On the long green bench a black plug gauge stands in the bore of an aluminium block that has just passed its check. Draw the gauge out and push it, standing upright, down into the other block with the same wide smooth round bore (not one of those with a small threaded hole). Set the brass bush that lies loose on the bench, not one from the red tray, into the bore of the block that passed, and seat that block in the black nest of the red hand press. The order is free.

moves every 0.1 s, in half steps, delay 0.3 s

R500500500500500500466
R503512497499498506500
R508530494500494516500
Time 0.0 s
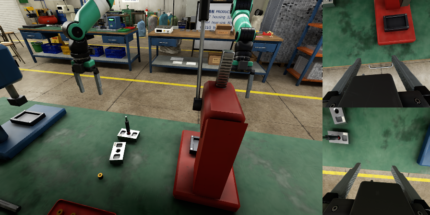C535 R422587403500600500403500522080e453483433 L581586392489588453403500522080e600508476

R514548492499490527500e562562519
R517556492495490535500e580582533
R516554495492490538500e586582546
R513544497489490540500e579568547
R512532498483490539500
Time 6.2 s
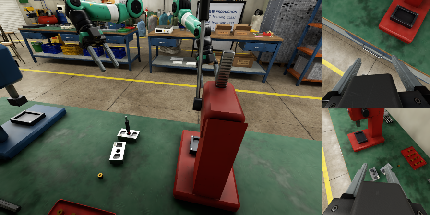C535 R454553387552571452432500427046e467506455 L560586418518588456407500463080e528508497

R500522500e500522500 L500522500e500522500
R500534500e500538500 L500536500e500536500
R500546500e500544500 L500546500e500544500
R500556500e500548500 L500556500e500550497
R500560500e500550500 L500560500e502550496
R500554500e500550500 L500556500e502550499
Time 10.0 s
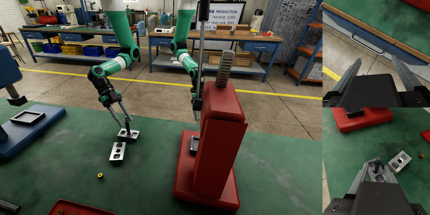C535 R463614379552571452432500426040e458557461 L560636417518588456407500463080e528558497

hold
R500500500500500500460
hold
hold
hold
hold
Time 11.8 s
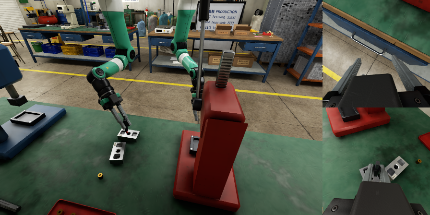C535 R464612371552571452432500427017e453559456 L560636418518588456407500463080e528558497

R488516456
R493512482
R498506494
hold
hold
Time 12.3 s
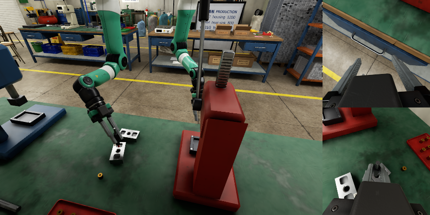C535 R459613353552571452432500426017e446562439 L560636417518588456407500463080e528558497

hold
R498504501
R498510501
R497514500
R497516500
R499514498
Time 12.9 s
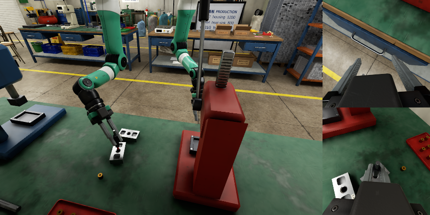C535 R459614352552571452432500427017e445562438 L560637417518588456407500463080e528558497

R500512500
hold
hold
hold
R500500500
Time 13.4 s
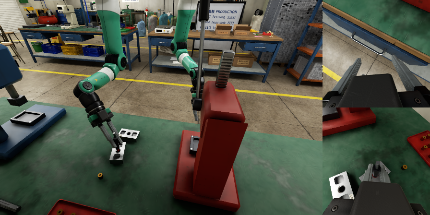C535 R458617352552571452432500427017e445562438 L560636417518588456407500463080e528558497

hold
hold
hold
R500500500500500500529
hold
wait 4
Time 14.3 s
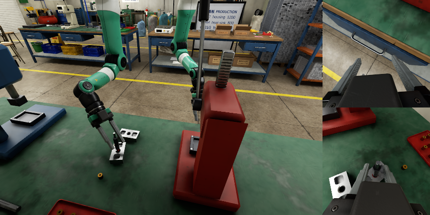C535 R458617352552571452432500427044e445562438 L560637417518588456407500463080e528558497

R495494504
R486482514
R473468524
R461456531
R452456521500502500500
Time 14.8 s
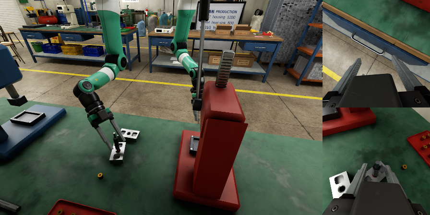C535 R458616352552571452432500427046e445562438 L560637417518588456407500463080e528558497

R451474496500506500500
R453500464500508500500
R456528433500512500500
R464544411500514500500
R478546402500516500500
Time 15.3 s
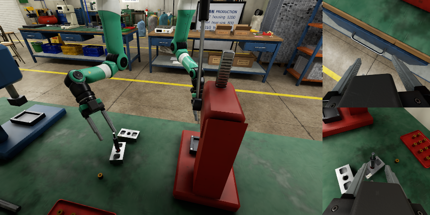C535 R448609356551571451430500428046e446562439 L560637418518588456407500463080e528558497

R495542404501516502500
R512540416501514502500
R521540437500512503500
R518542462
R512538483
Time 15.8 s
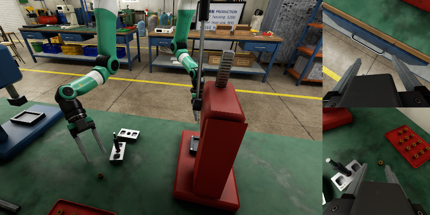C535 R443618336546571446423501436046e439561424 L560636417518588456407500463080e528558497

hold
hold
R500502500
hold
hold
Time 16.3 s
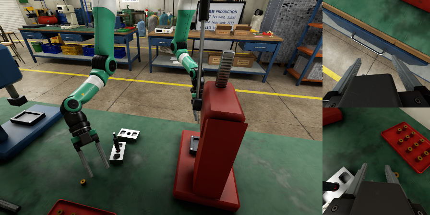C535 R446625329543571444421500439046e438559417 L560637417518588456407500463080e528558497

R492488496
R481478492
R458472483
R440476477500500497500
R433488474
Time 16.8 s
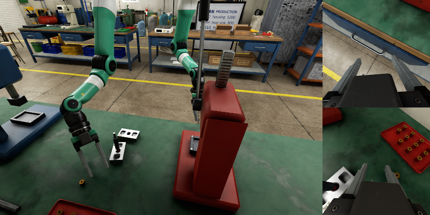C535 R445624328543571444421500439046e438559417 L560637418518588456407500463080e528558497

R441504475
R465522482
R487532490
R497526497
hold
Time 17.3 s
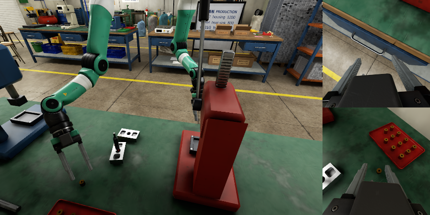C535 R433622323544570444421501439046e431556409 L560637417518588456407500463080e528558497

R500502500
hold
hold
hold
hold
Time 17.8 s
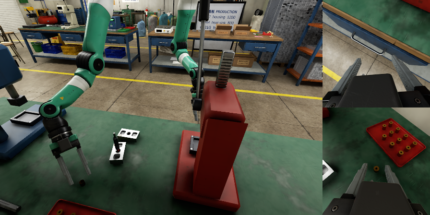C535 R432625322543570444421501439046e428553405 L560637417518588456407500463080e528558497

R500510497500502500490
R502518496
R502524493
R501522494
R500514497
R499506498500500503500
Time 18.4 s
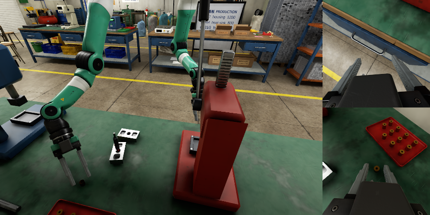C535 R432628322543570444420501440036e428553404 L560637417518588456407500463080e528558497

R500502500
R500502500500500500464
R500500500
R500500500500500500500
hold
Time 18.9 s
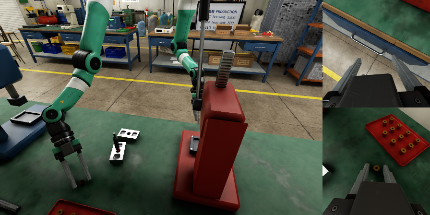C535 R432630321542571443420500440036e427551401 L560637418518588456407500463080e528558497

hold
R500500500
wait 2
R500484500
R503470503
R509460518500494500500
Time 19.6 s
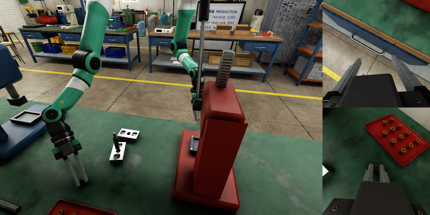C535 R432630321542571443420500440014e427551401 L560637417518588456407500463080e528558497

R520460538500488500500
R531468567500478500500
R544478590500468497500
R553488607500462497500
R557492616500458497500
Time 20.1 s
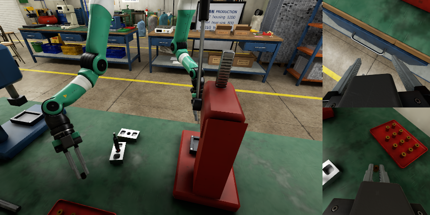C535 R434623326544571446423499436014e431555408 L560637417518588456407500463080e528558497

R560496622500458500500
R562496622500456500500
R565496619500456497500
R569494614500456497500
R570496606500460497500
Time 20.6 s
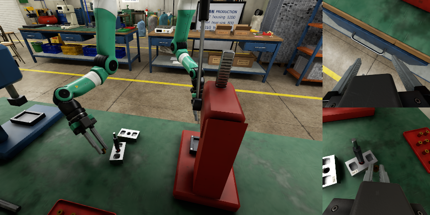C535 R446620351558571461445500417014e437561424 L560637417518588456407500463080e528558497

R568500594502464499500
R552508568502472499500
R533512540500482500500
R514510517499492498500
R505506506
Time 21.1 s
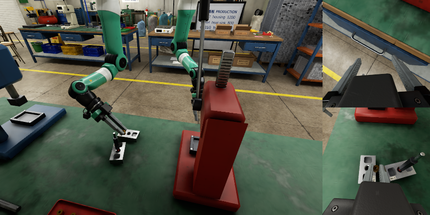C535 R461620375568571481473500404014e445562437 L560637418518588456407500463080e528558497

hold
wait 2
R500504500
R500510500
R499514498
R499516498501502502500
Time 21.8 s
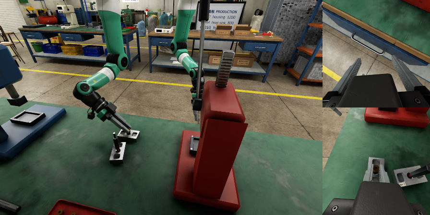C535 R464621379569571484478500402014e446562440 L560637418518588456407500463080e528558497

R497514500
R500510500
hold
hold
hold
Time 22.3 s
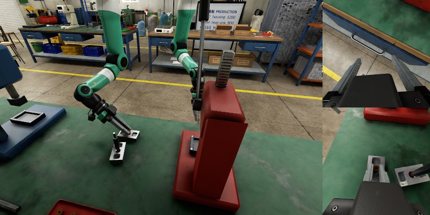C535 R464624378569571484477500403014e446562439 L560637417518588456407500463080e528558497

R500500500
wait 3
R502500499500500500540
R502500499500500500540
R500500500500500500540
R500500500500500500537
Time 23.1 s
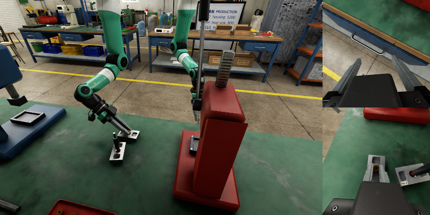C535 R464625379569571484477500403014e446562439 L560637417518588456407500463080e528558497

hold
hold
hold
hold
hold
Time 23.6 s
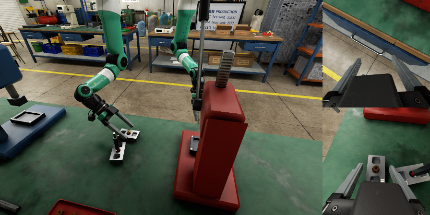C535 R464625378569571484477500403070e446562439 L560637418518588456407500463080e528558497

hold
R500508500
R501516502499500498500
R500520503499498498500
R498518501
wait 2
R501502502
